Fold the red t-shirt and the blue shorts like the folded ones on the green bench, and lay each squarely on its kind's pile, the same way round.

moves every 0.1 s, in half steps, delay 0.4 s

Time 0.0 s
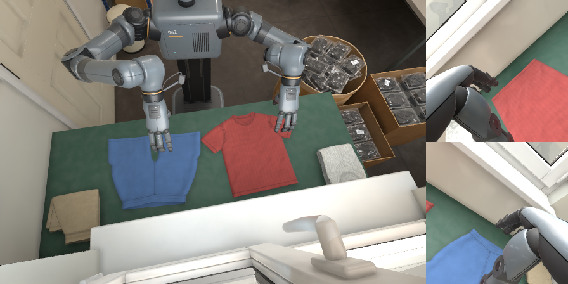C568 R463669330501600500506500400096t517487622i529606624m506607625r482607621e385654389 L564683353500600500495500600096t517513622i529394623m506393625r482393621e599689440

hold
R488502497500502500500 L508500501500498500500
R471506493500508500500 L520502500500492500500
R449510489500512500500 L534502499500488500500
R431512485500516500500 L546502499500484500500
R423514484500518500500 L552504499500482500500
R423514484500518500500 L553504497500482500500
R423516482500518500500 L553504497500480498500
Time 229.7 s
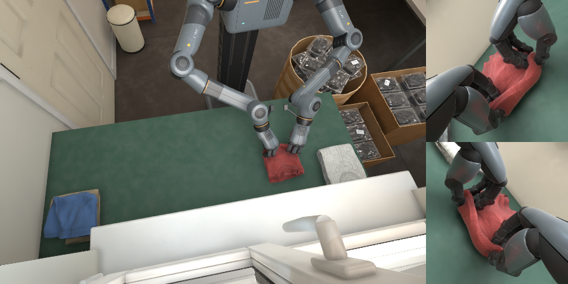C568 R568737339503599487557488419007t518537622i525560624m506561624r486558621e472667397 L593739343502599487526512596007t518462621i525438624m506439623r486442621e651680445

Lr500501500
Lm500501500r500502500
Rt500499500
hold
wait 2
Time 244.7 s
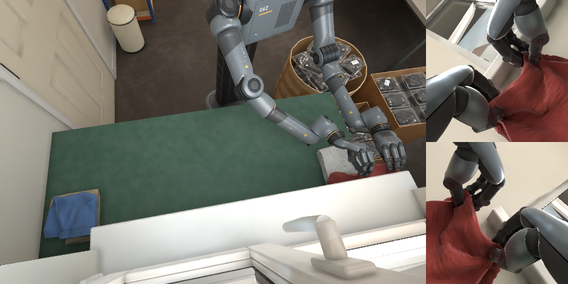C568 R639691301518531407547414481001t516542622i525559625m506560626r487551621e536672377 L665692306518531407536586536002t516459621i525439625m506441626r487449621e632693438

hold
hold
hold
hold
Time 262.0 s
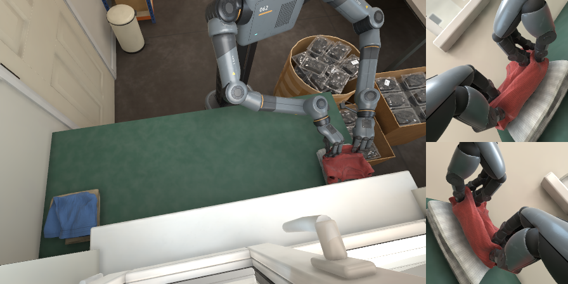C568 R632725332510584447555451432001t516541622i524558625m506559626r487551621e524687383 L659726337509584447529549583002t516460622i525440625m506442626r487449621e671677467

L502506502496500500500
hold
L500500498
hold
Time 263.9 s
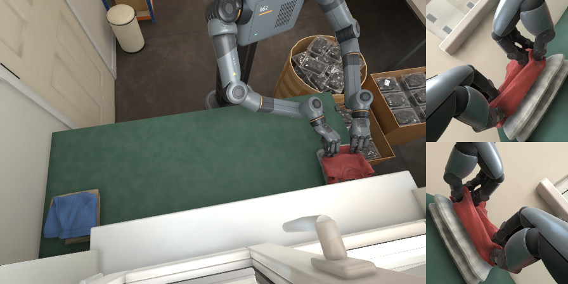C568 R632728332511579440554445437001t516541622i524558625m506559626r487551621e525688384 L660729338511579439529556578002t516460622i525440625m506442626r487449621e663690471

R498498504512500503500t500470501i502522500m500517500 L500496502510500501500t500530501i502479499m500483499r498481499
R498496504512502501500t500484500i501512500 L501496506512500501500t500516500i501489500m500488500
R497496506512500501500t500495500i500504500 L501498506514500503500t500505500i500497500m500494500
R495498506514500503500t500501500 L501498506514500503500
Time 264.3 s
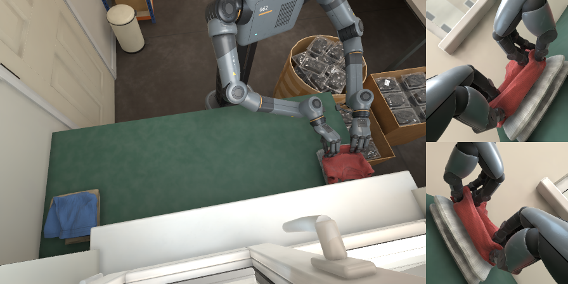C568 R632728333511581443555447436016t517534623i525565625m506567625r486567622e524687383 L660729338510581442528553580015t517466623i525434625m506435625r486433623e667685470

R496498504514500503500i500499500 L501496506514500503500
R496498504514500503500 L501496506514500503500t500499500
R495496506514500501500 L502496504514500501500
R496496504514500501500 L502496504514500501500
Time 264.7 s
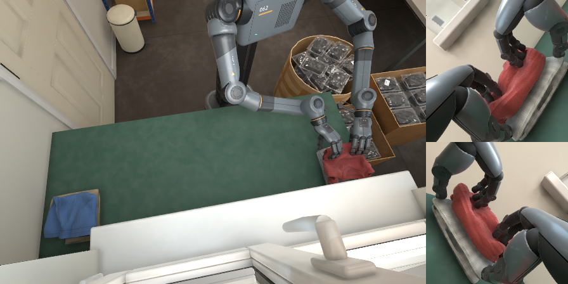C568 R631727334510586450556454431052t517512624i527581625m506580625r484580621e523687383 L660728339509586450527546584052t517488624i527419625m506420625r484420621e674672467

R496496504514500503500 L502496504514500503500
R495496506512500503500 L501496506514500503500
R495496506510500503500 L503494506512500501500
R497494506510500501500 L501492506510500501500
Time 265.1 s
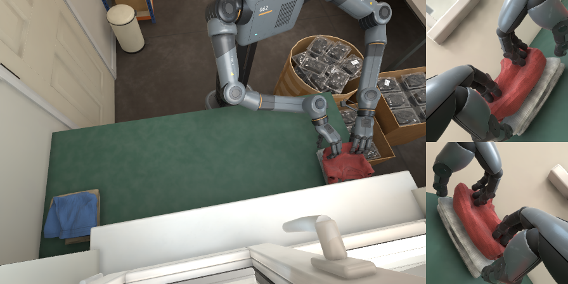C568 R630727336508591460556462426050t517514624i527580625m506580625r484580621e522686382 L661728341508591459527538589051t517487624i527420625m506420625r484420621e677659462

R497490506510500501500e499490492 L499490506510500503500
R497484506510500503500 L501484506510500503500
R495472506508500503500 L501472506510500501500
R493462505508502501500 L501462508508502501500e501450494
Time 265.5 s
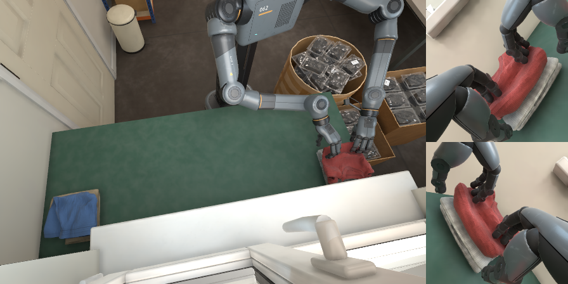C568 R629726337506595468557470424050t517514624i527580625m506580625r484580621e522686381 L661727342506595468526530592050t517487624i527420625m506420625r484420621e678650458

R493452509510502501500 L501452512508500501500e500446500
R495448514510500503500 L502448516510500501500
R495448514508500503500 L501448514510500503500
R493456513508500501500 L501456514510500503500
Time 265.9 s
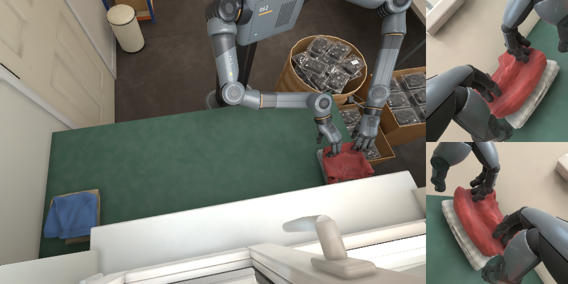C568 R629722338505597475558476422050t517514624i527580625m506580625r484580621e521683379 L661723344505597475525523594050t517487624i527420625m506420625r484420621e678640456

R495466510506500501500 L501466510
R495478506 L501478508
R498488504 L501490506
hold
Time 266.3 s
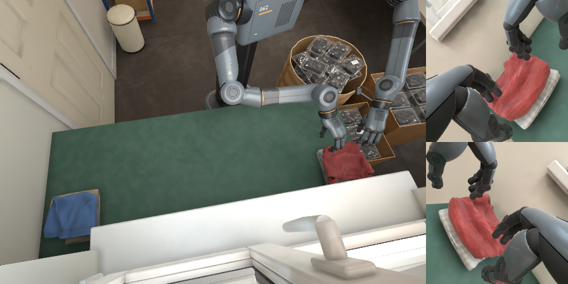C568 R627711341504598481557482420050t517514624i527580625m506580625r484580621e521680377 L662712348503598481525518595050t517487624i527420625m506420625r484420621e677627457

hold
L498500498
R500500498
R505500490502504496500 L499500490502498504500
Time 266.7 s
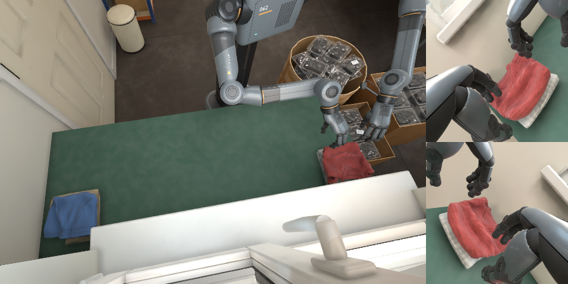C568 R626707343504598483558484420050t517514624i527580625m506580625r484580621e521680377 L662708349503598483525516595050t517487624i527420625m506420625r484420621e677625458

R508502483507508493500 L500500478503494508500
R511506473509510491500 L499504468505490513500
R511508467511514489500 L500506462507488515500
R514508465511516487500e514498499 L498510462506486517500
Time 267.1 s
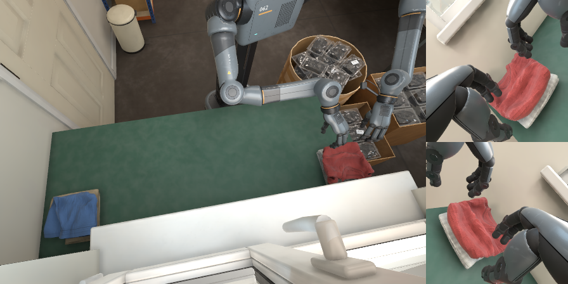C568 R627707342504598483557484420050t517514624i527580625m506580625r484580621e521680377 L662708349503598483525516596050t517487624i527420625m506420625r484420621e677625457

R513510467511514487500 L498512464506486517500
R513512467511514487500 L497514466507486515500
R515516469513516487500 L497514466509486515500
R513522471513516487500 L497520468509486515500
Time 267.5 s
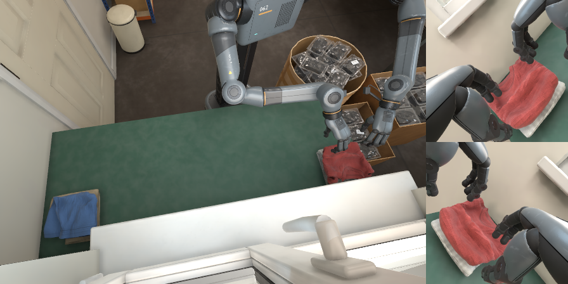C568 R629708336510599490548486414050t517514624i527580625m506580625r484580621e524680377 L662709342494599487516514598050t517487624i527420625m506420625r484420621e675628450

R513524473511514489500 L497526470507486515500
R510532479511512491500 L498532478507488513500
R507536487509510493500 L498536484505490509500
R503540492504508496500 L499540492504492504500
